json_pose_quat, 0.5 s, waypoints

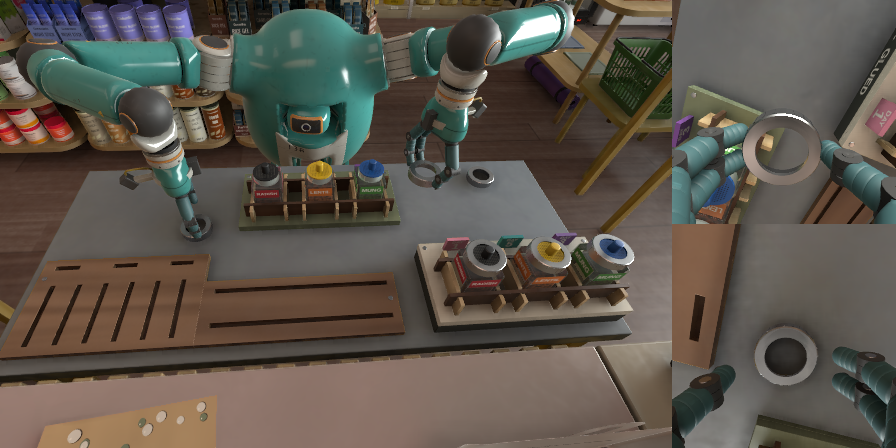R 455 -259 51, 0 0 -100, -95 -32 0, 78, tips 0 -48 145, 12 47 147, -12 47 147. L 454 205 146, 1 -5 -100, 94 33 0, 54, tips 0 35 145, 12 -36 147, -12 -36 147. Base. Camera 941 -35 595, -63 9 -77, 10 99 4
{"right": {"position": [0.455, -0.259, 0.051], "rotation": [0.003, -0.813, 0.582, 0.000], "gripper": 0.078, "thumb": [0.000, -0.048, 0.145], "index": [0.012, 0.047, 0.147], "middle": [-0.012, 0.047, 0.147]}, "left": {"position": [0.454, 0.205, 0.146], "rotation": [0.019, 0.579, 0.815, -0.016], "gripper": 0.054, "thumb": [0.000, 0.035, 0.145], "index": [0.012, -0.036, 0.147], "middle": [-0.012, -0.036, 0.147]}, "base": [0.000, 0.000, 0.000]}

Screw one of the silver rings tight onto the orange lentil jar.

{"right": {"index": [0.012, 0.046, 0.147]}, "left": {"position": [0.409, 0.032, 0.164], "rotation": [0.049, 0.570, 0.819, -0.047], "gripper": 0.040, "thumb": [0.000, 0.013, 0.139], "index": [0.012, -0.017, 0.143], "middle": [-0.012, -0.017, 0.143]}}
